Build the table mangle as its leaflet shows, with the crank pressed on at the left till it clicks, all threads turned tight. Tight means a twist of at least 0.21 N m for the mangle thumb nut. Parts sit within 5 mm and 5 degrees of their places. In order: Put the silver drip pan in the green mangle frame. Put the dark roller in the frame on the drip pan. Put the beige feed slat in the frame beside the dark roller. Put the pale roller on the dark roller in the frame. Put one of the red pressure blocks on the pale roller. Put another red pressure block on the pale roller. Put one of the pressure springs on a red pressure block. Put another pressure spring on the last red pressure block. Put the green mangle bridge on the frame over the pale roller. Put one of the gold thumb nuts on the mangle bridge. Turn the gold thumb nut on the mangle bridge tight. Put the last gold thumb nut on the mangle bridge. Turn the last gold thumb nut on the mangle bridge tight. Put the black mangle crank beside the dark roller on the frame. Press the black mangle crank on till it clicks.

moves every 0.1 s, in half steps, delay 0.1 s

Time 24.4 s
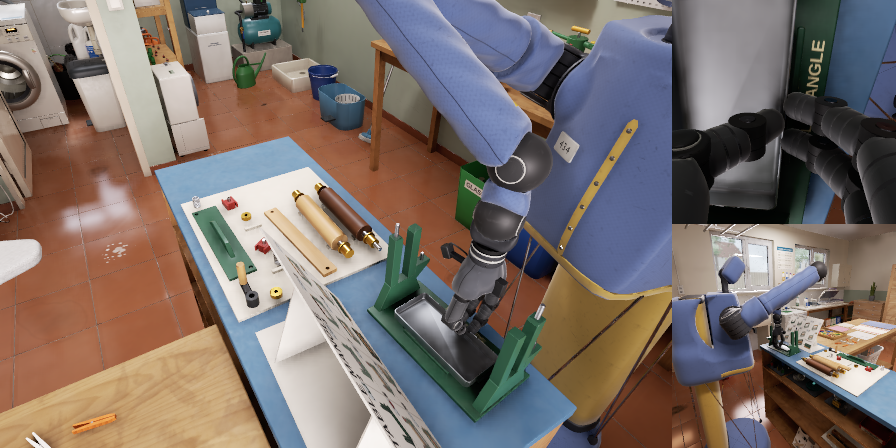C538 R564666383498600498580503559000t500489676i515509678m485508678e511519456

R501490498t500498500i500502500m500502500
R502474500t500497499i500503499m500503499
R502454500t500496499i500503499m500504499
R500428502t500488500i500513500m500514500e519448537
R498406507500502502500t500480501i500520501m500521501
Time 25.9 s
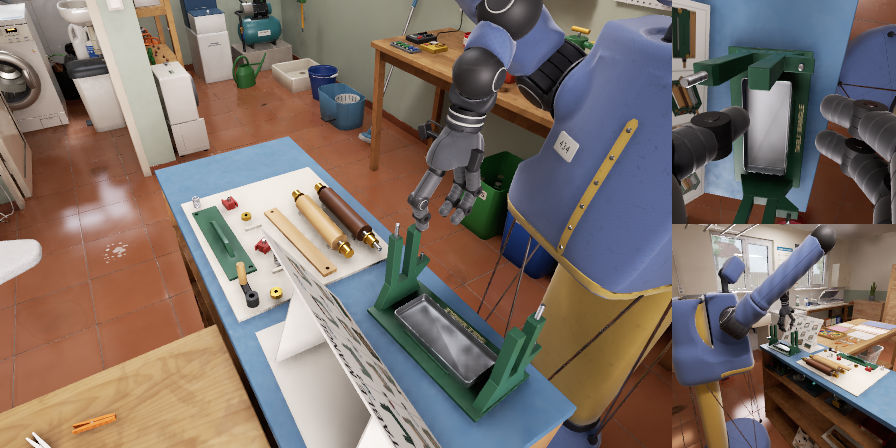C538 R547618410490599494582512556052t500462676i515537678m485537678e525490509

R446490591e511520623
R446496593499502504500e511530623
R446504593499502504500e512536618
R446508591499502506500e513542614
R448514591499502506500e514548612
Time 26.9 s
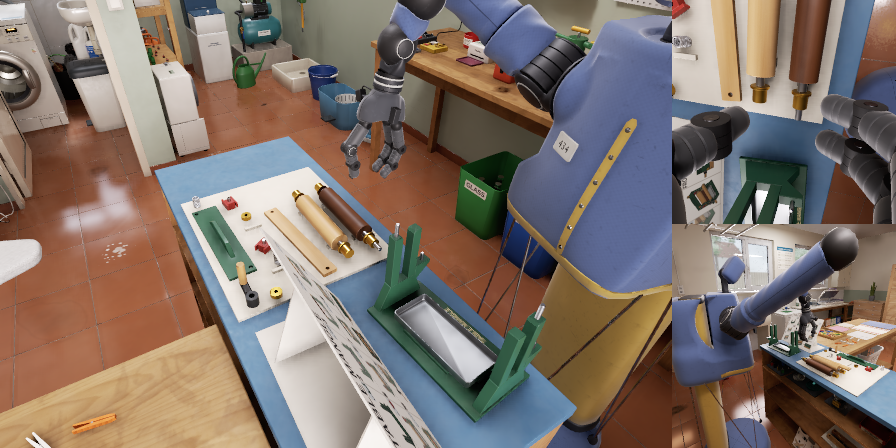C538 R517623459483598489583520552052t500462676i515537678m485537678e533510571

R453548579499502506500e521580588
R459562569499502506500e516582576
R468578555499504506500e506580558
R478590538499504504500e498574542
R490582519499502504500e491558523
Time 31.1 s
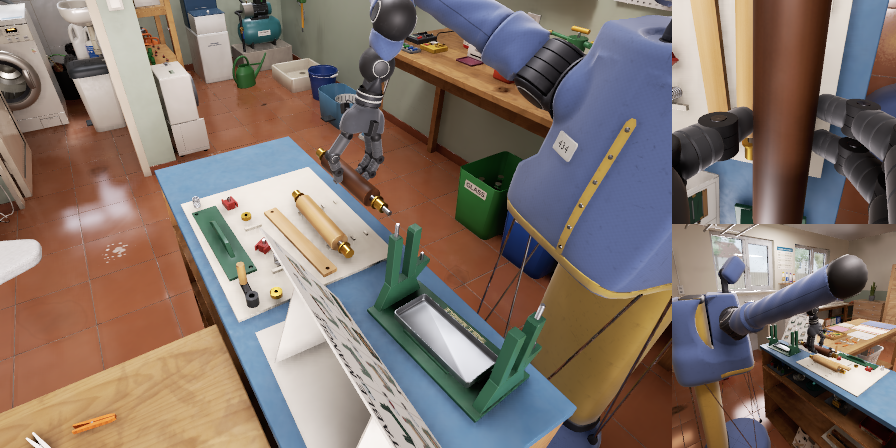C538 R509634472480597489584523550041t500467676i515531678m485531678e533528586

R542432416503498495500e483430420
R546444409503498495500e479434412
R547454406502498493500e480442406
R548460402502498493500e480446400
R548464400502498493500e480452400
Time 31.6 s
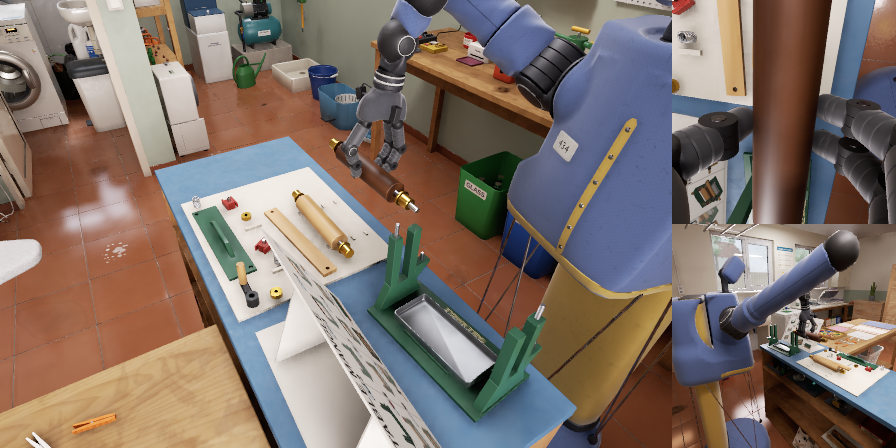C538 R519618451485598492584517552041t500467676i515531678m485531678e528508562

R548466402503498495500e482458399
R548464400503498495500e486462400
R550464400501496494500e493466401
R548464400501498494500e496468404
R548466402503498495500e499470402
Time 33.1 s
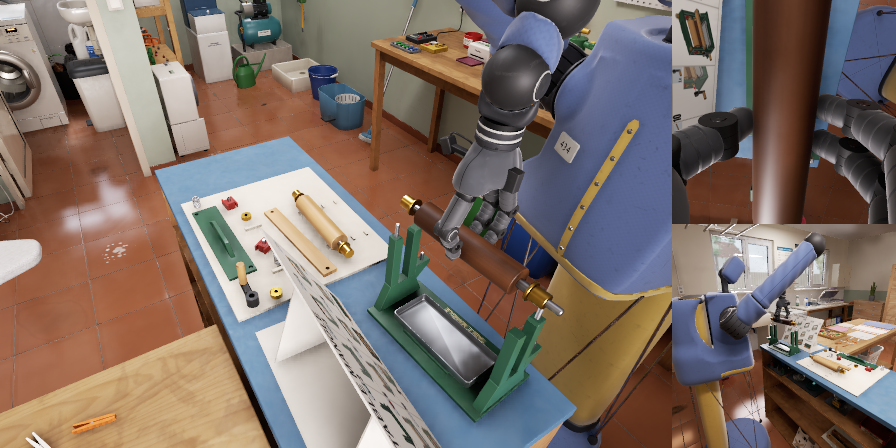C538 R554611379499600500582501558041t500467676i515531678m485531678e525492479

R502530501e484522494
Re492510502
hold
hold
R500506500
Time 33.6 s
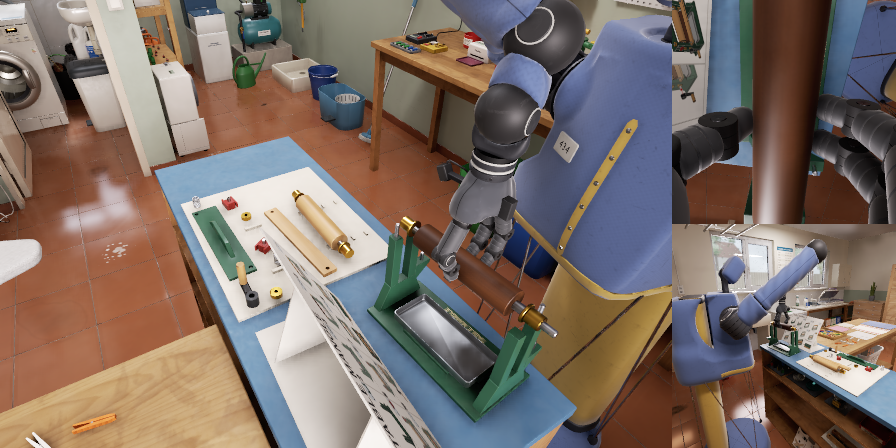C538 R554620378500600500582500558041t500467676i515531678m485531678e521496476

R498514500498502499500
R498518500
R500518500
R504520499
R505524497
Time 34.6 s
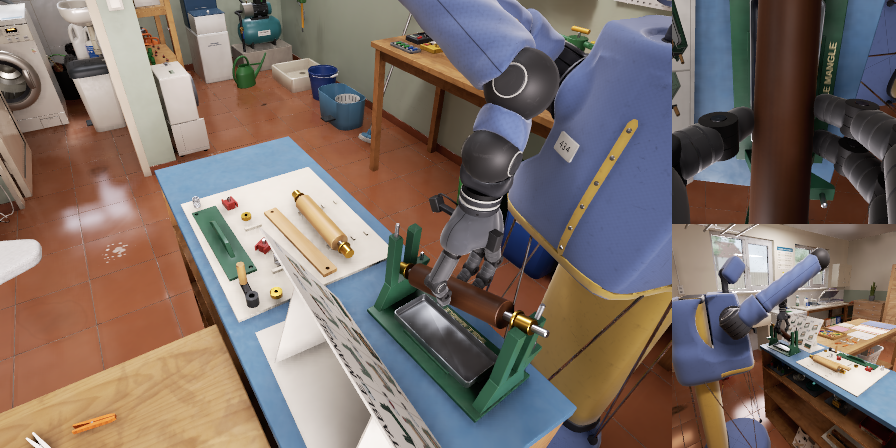C538 R554637378501600499582500557041t500467676i515530678m485531678e515507471

R504556499e480540478
R504546499e484534485
R503534497e487528491
R503520497e491520496
R504512499e492516500
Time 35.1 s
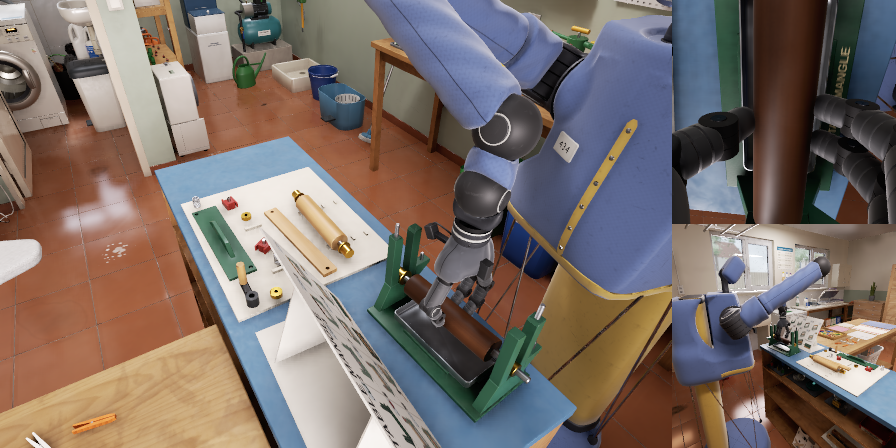C538 R553651378500600499582500557040t500468676i515530677m485531678e511515466

R504514499e493516498
Re494514499
hold
hold
R504514499t500516496i500488498m500487497
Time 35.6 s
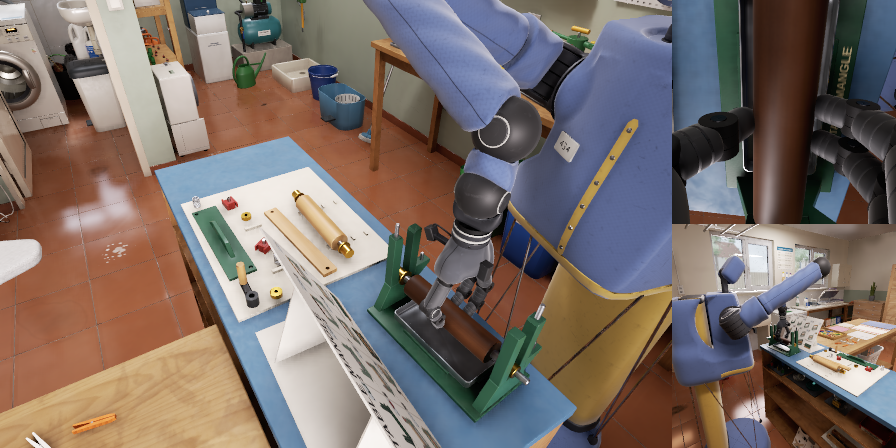C538 R554651378500600499582501557040t500468676i515530677m485531678e511515466

Rt500505499i500496499m500495499
R504512499t500499500i500501500m500501500
R503506497t500498500i500502500m500502500
R503484497t500497500i500502500m500502500
R504456499t500497500i500503500m500503500
R503428503t500494500i500506500m500507500e520454530
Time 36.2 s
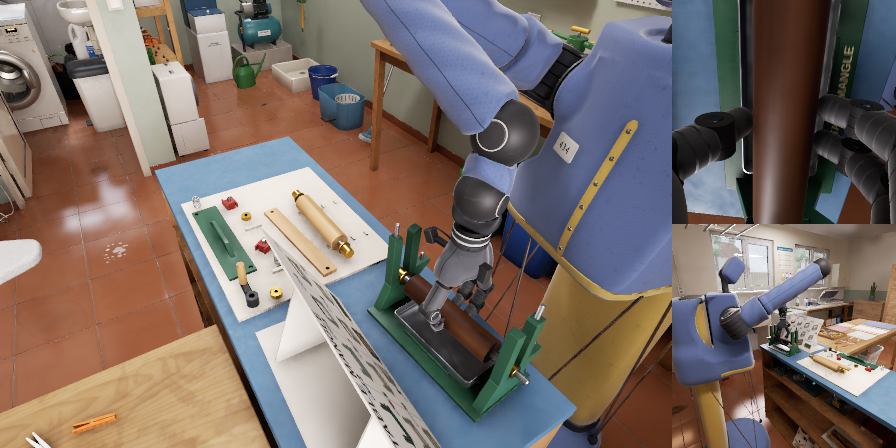C538 R554652378501600499582500557046t500465676i515534677m485534678e510516466

R500410508i500505501m500505500
R490400517
R478402530502502500500
R466412547t500500501e521454586
R459422559502502500500
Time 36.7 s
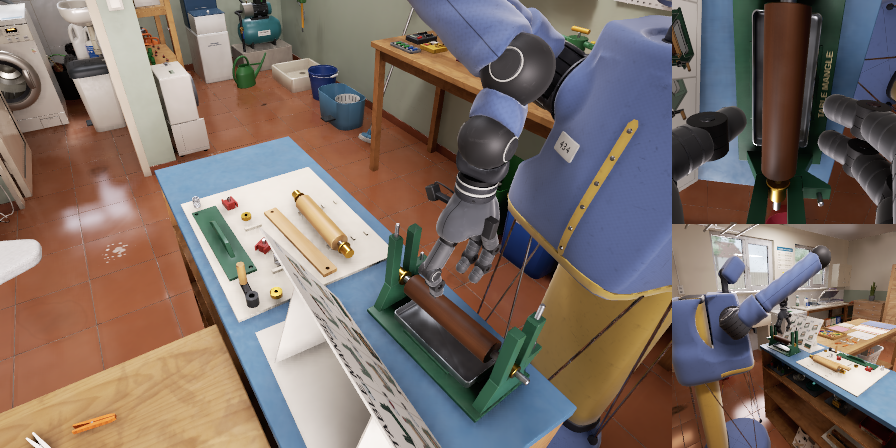C538 R551629382500600498582501557057t500459676i515539678m485539678e516502479

R453432569
R450442574502502500500
R446450577e516484601
R443456580502502501500e518486599
R443464581502504501500e515494597
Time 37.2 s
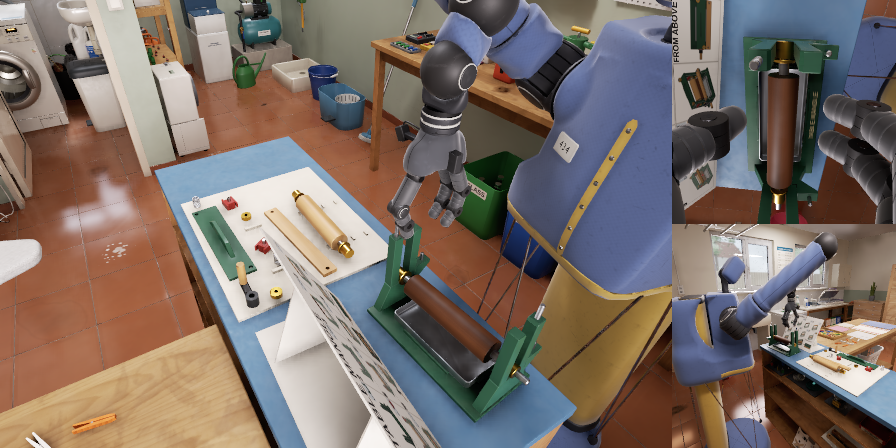C538 R538612401501600498583500556057t500459677i515539678m485539678e520495506

R442474584e515502595
R440486586e514510591
R440492586502502501500e511516588
R440502586e507522583
R440514586502504501500e512520577
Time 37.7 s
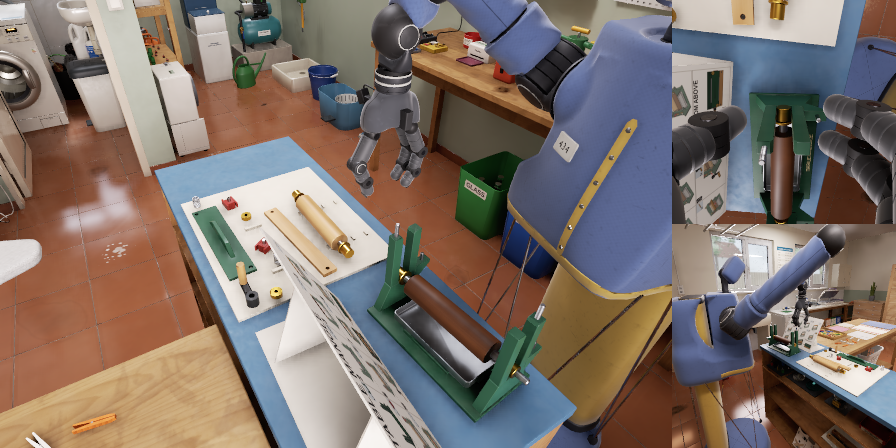C538 R522606423500600498584501554057t500459677i515539678m485539678e524496532

R442524584e526502566
R442530582502502501500e525504560
R445536579502502501500e510524559
R446546577e498542560
R446554575e493546555
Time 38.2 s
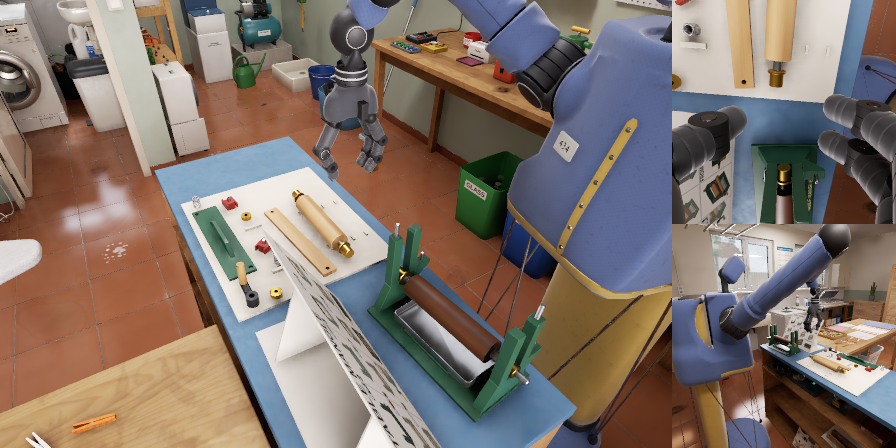C538 R506613446501600499585500552057t500459677i515539678m485539678e529500550

R449562572502502501500e490548552
R458570564e481564548
R464580554500502502500
R471588540500502502500
R480592527
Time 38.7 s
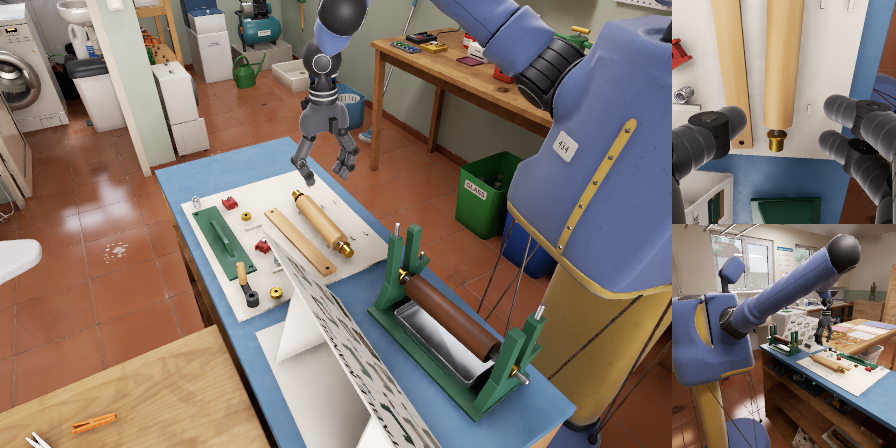C538 R493631464501600499586500551057t500459677i515539678m485539678e525514564

R493582512e474546502
R500562502
R503532497
R504510499
hold
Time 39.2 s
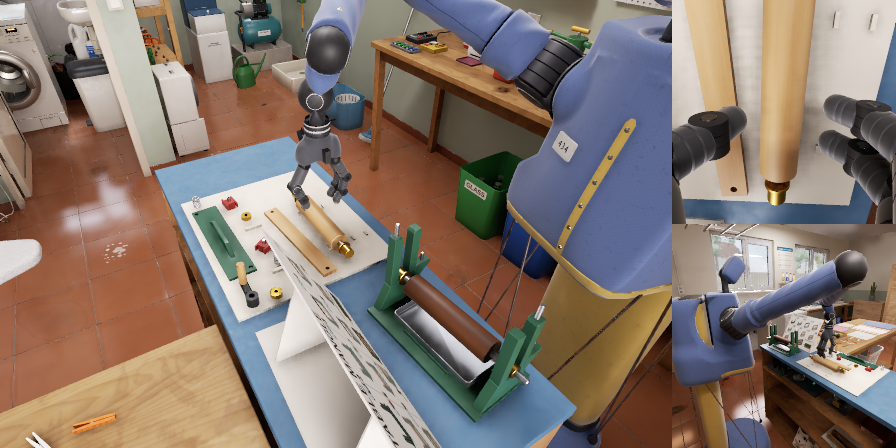C538 R489650468500600500586500550057t500459677i515539678m485539678e520524564

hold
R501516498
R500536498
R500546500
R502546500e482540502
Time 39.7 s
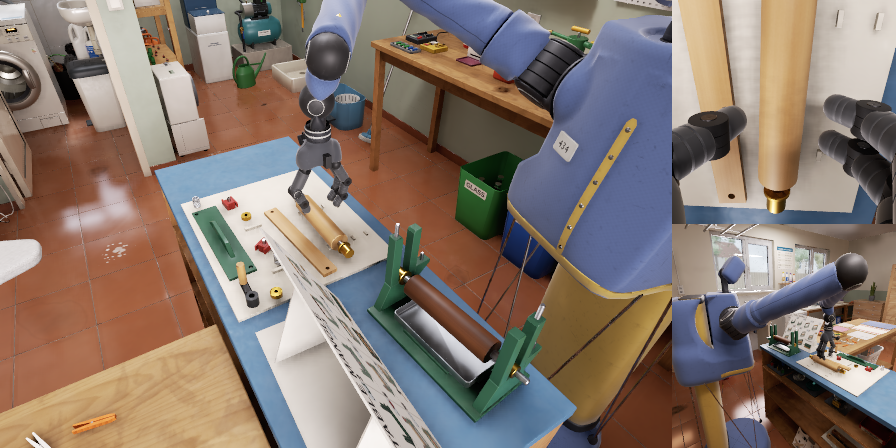C538 R490653468500600500586500550057t500459677i515539678m485539678e518527564

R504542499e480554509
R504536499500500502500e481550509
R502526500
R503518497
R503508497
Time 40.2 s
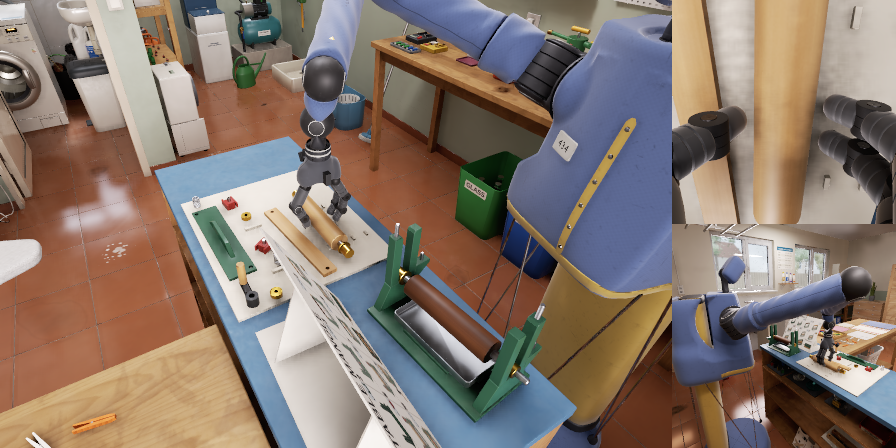C538 R489665469500600500587500550057t500459677i515539678m485539678e514536564

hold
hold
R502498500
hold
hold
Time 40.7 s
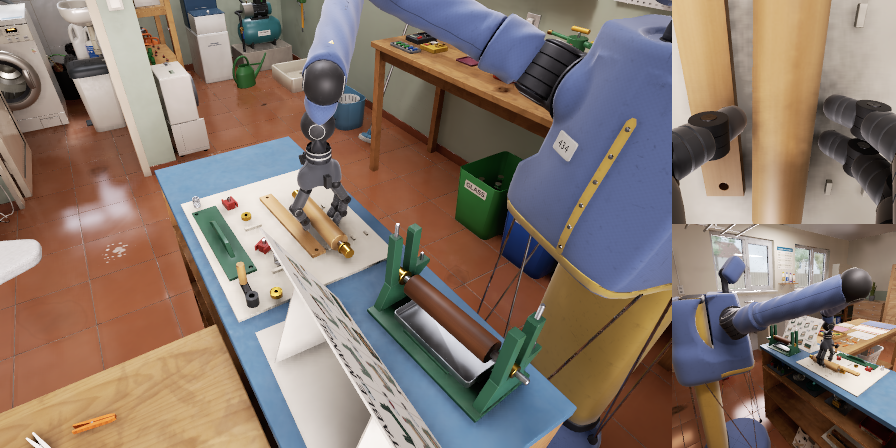C538 R489667468500600500587500550057t500459677i515539678m485539678e513537564

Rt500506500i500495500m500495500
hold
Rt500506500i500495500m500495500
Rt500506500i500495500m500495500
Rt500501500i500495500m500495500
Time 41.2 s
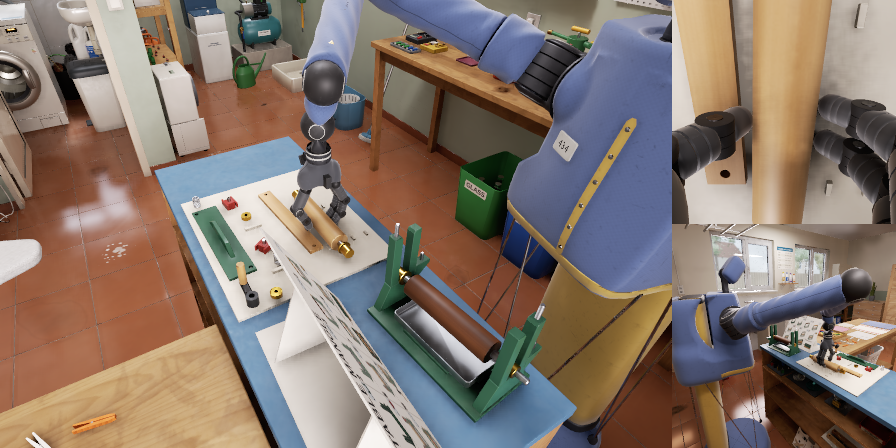C538 R489667468500600500587500550047t500465677i515535678m485535678e513537564

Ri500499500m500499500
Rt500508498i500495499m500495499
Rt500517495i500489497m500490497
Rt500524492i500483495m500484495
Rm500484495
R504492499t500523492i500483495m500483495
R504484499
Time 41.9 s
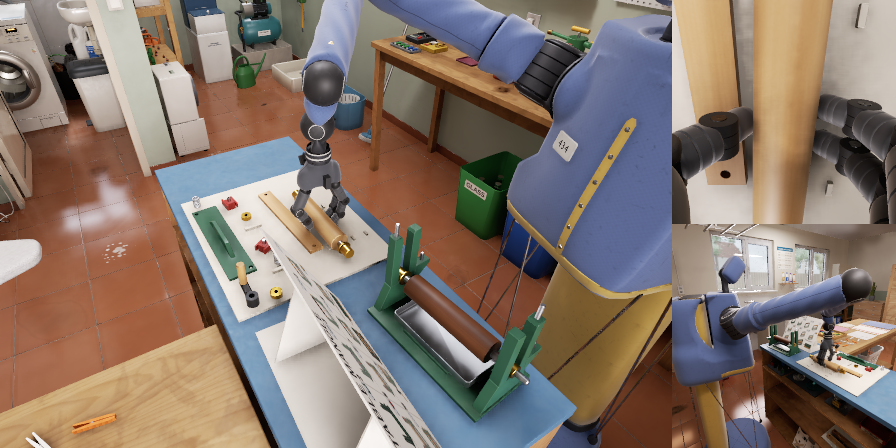C538 R489667468500600500587500550042t500468676i515532678m485532678e513537564

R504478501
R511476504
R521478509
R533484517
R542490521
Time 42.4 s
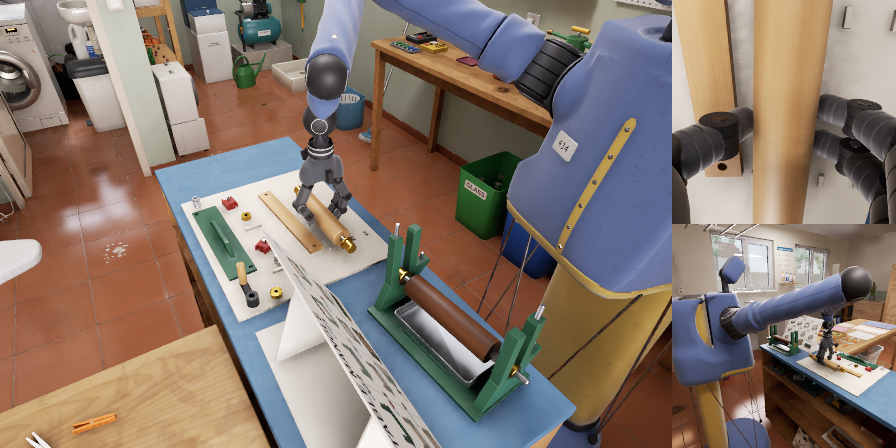C538 R491664470500600500587500550042t500468676i515532678m485532678e515536567

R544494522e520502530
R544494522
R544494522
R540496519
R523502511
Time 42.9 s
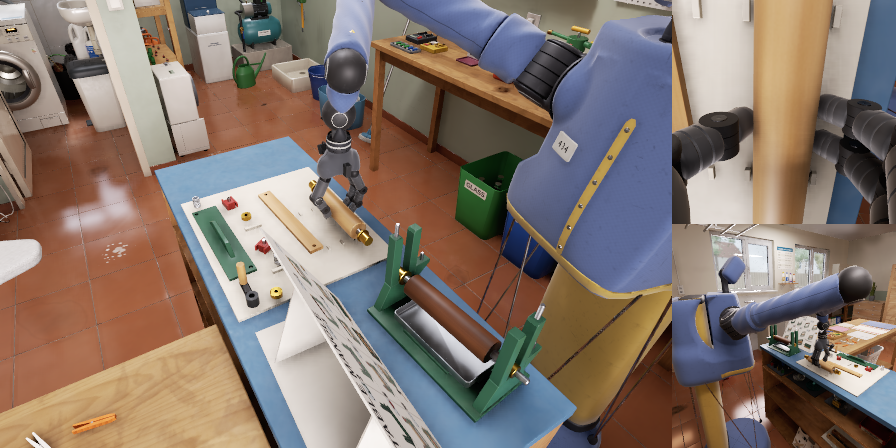C538 R502663476499600500587501550042t500468676i515532678m485532678e520536574

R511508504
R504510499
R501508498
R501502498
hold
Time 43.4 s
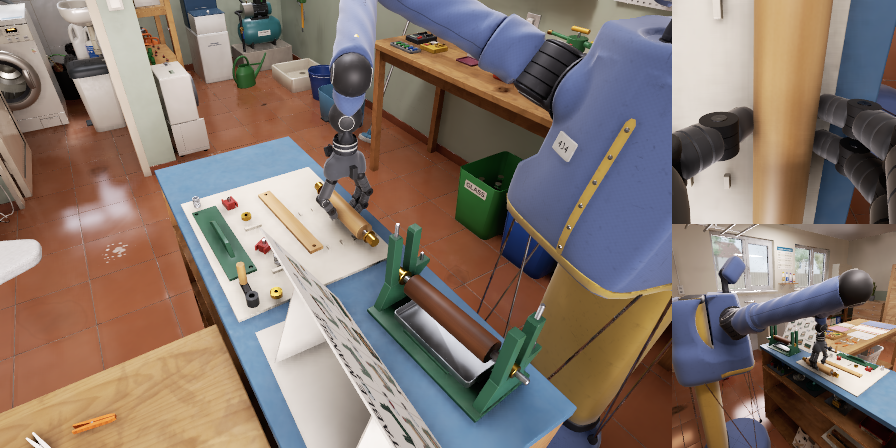C538 R505666477500600500587500550042t500468676i515532678m485532678e520539575

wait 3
R502492500t500519494i500485496m500486496
R502494500t500508498i500494499m500494499
R504494499t500499500i500501500m500501500
R503488497t500498500i500502500m500502500
R503470497t500497500i500503500m500503500e512482505
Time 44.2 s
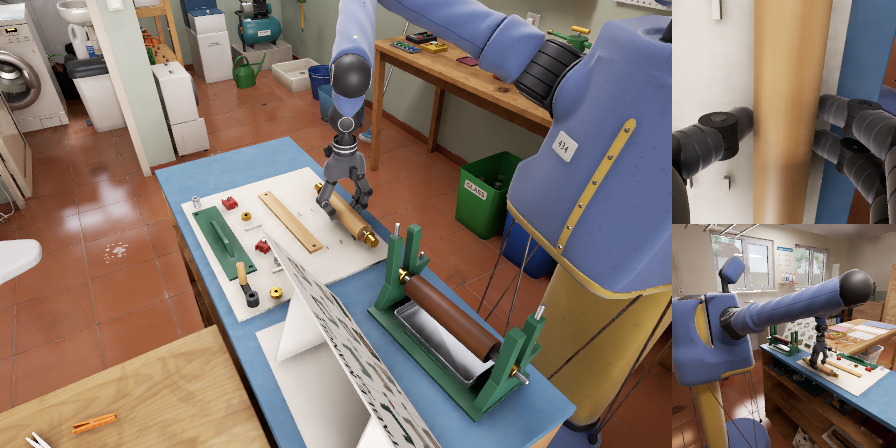C538 R505667478500600500587500550044t500466677i515533678m485533678e520539576

R502452500t500497500i500504500m500504500
R499428496t500494500i500505500m500505500
R492410492
R477402481e519454493
R467404473e512450481
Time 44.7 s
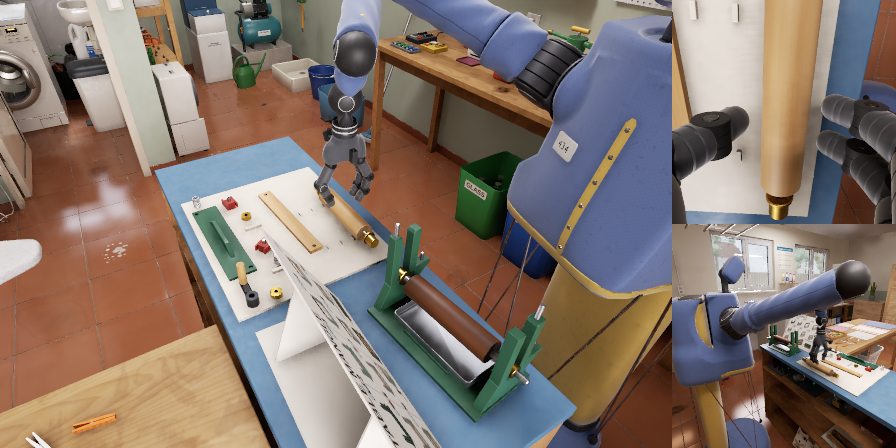C538 R504652477499600500587501550055t500460677i515538678m485538678e524532577

R469420473e507458478
R476438479
R487464489
hold
hold
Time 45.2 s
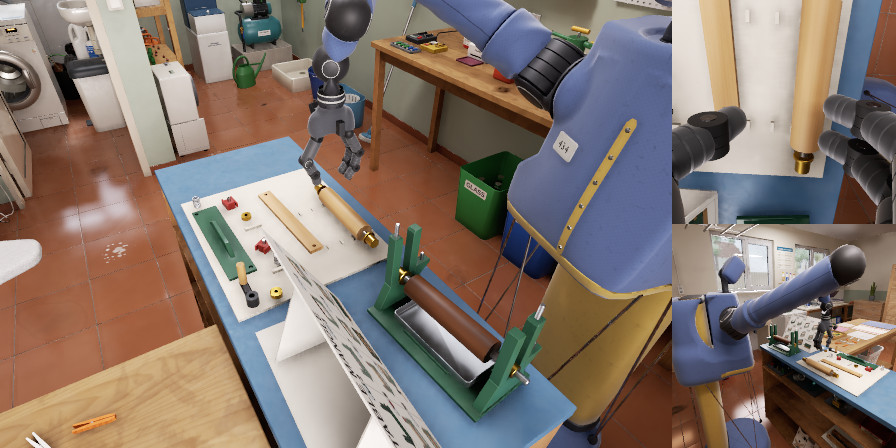C538 R497634472500600500586500550057t500459677i515539678m485539678e527521573

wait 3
R503496497
hold
hold
R504498499
hold
hold
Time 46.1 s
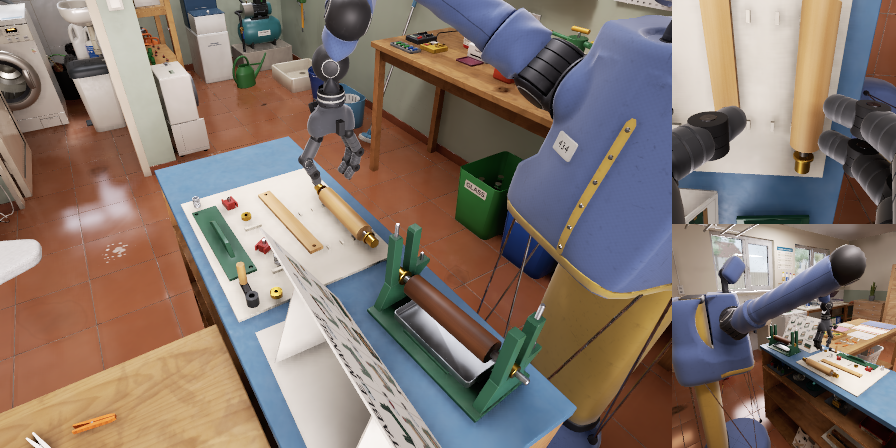C538 R497634472500600500586500550057t500459677i515539678m485539678e526521572

Rt500497501i500503501m500503501
Rt500485504i500515503m500515503
Rt500471504i500527503m500527503
Rt500457500i500542500m500542500
Rt500466497i500538497m500538497
hold
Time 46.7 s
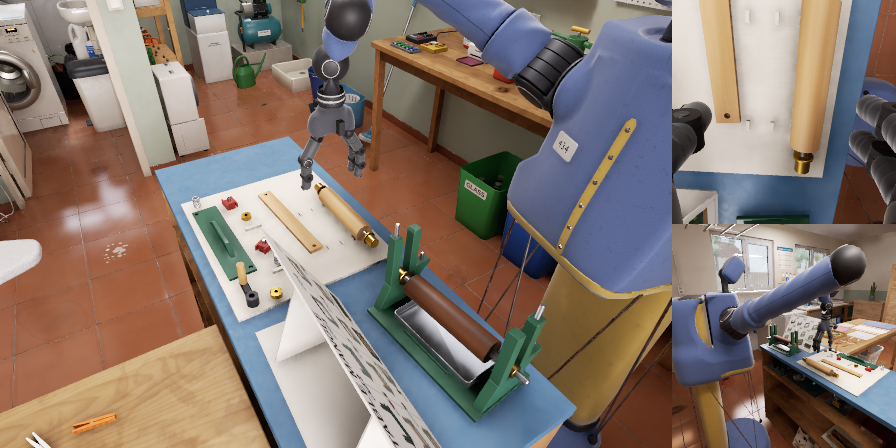C538 R497634472500600500586500550128t500423681i515574682m485574682e526521572

Rt500490497
Rt500494498
hold
R503496497500502500500t500502500i500499500m500499500
R501492498500514500500t500511501i500490500m500490500
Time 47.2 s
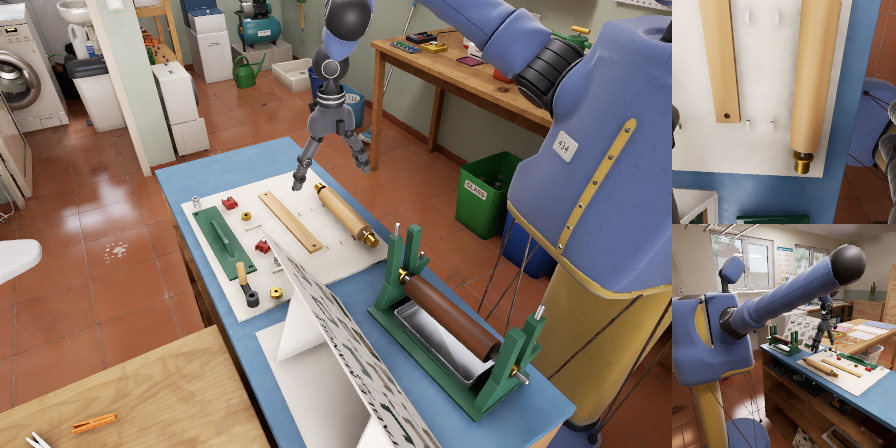C538 R497634472500600500587500550152t500407676i515590679m485590678e526521572

R500486498500532500500t500513501i500488500m500488500
R496484499500548502500t500511499i500490499m500490499
R492488500499562502500t500508499i500491499m500490499e501506506
R485496499499568502500t500506499i500490499m500489499e499508506
R482502500498570500500t500505500i500489500m500488500e495514503
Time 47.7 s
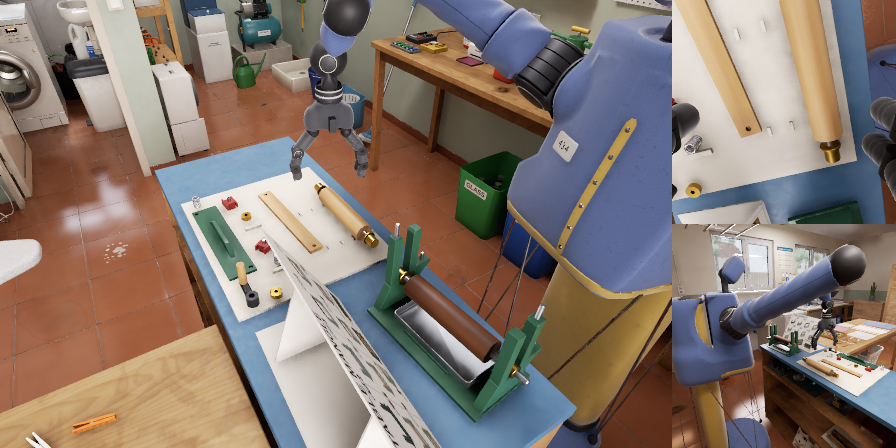C538 R495632472499600500599501513127t500424677i515574678m485574678e527522573

R477510499498570500500t500506500i500488500m500488500e490518502
R473514500499570502500t500507500i500488500m500487500e490520502
R473516500499570502500t500508500i500488500m500488500e490522502
R475516500499570502500t500508500i500488500m500488500e490520502
R478514501498570500500t500509500i500488499m500488497
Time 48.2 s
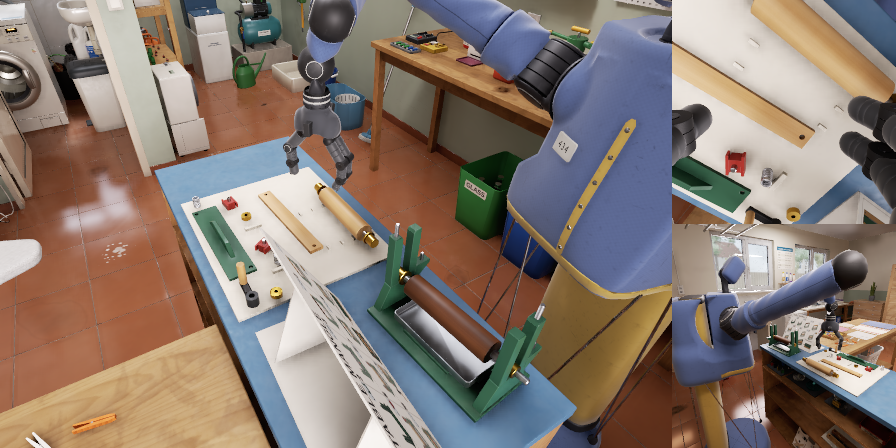C538 R488636472499600499587501450099t500434677i515556678m485555678e525525572

R480514501498568500500t500509500i500488494m500488492
R480514501497570503500t500509500i500488489m500487487
R477516499497570503500t500509500i500487484m500487486e493520504
R479514499498570500500t500510499i500490488m500496493
R479514499498570500500t500512492i500497493m500497495
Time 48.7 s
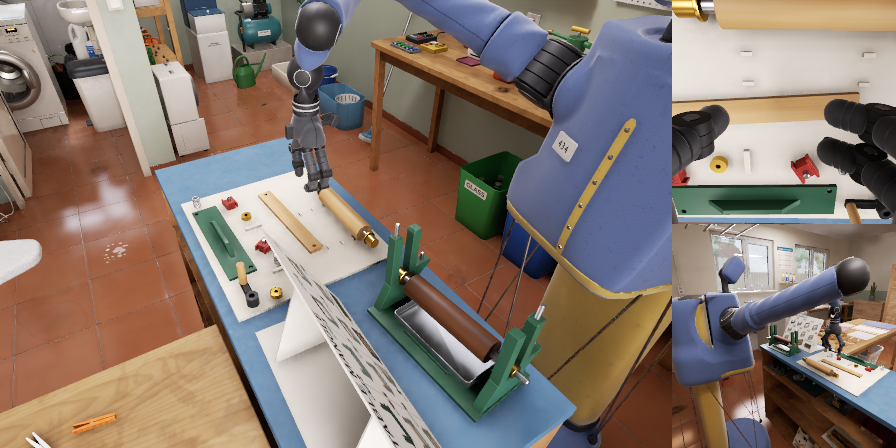C538 R481640473498600498539499408065t500447677i515535664m485534663e522530573

R477516499496570501500t500512487i500498498m500498498
R476516502496570501500t500512484e493522504
R476518502496570501500t500509493i500497499m500500499e492518500
R473520500496568501500t500497503i500499500m500500499e490522500
R475522500496570501500t500498501e488530501
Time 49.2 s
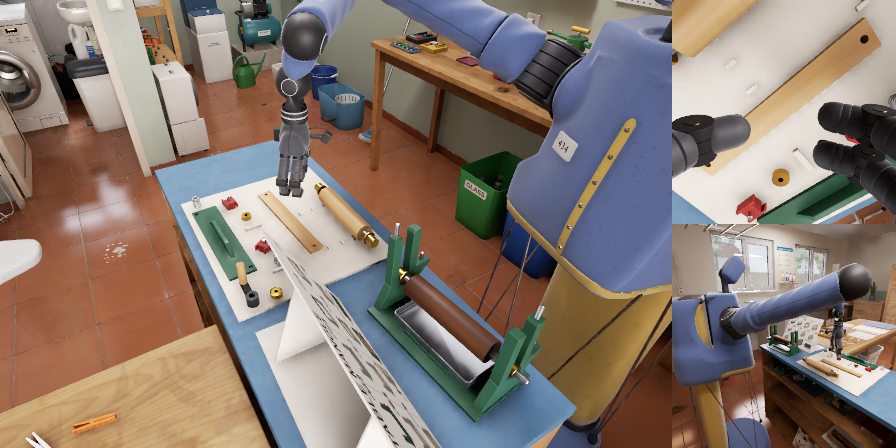C538 R474646473497600497476497403044t500465661i515532660m485532660e519534572

R480524501496570501500t500501496e490528500
R484524500496570501500t500503496i500498499m500498499
R488526501496568501500t500499499i500501500m500499500
R494532499498554500500t500501499i500499499m500499500
R500538500498534500500t500505497i500497499m500496499
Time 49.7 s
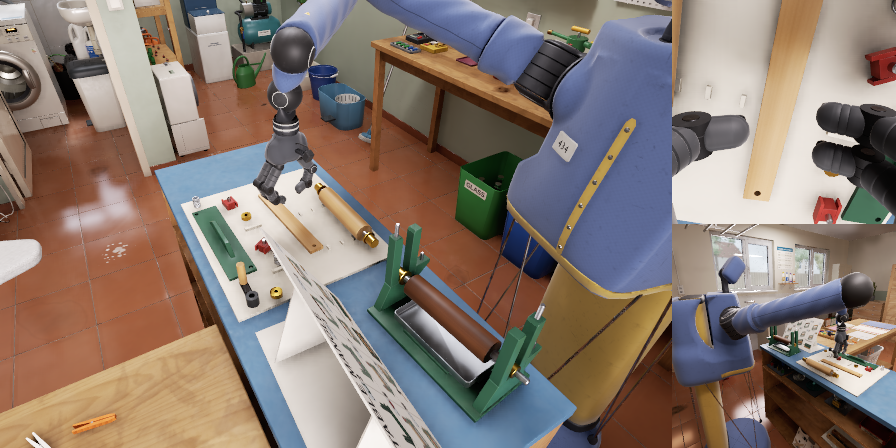C538 R469653474496600497424495436045t500464661i515531660m485531659e516541572

R501528498499516502500t500508496i500494498m500495498
Rt500499499i500501501m500501501
R503498497500502500500t500498500
R504496499500500500500t500497501e502496500
Ri500502500e502496501
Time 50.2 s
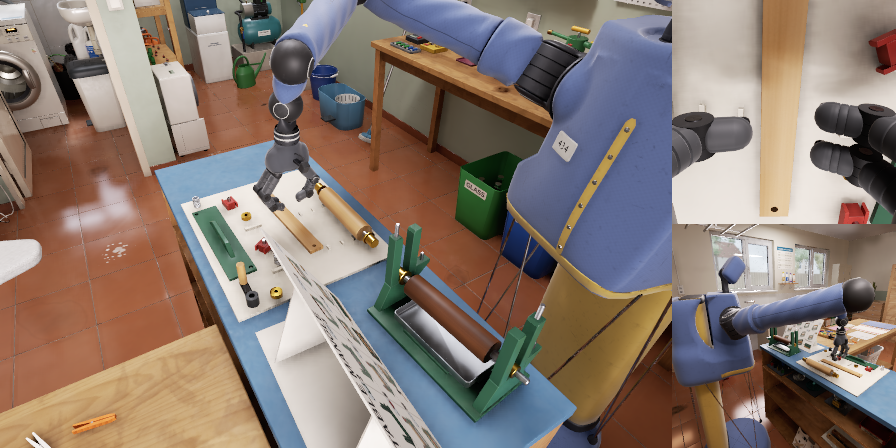C538 R469658474495600497417494445041t500466658i515530660m485531660e515545572

hold
Ri500501500
R501512498
R501530498
R501538498
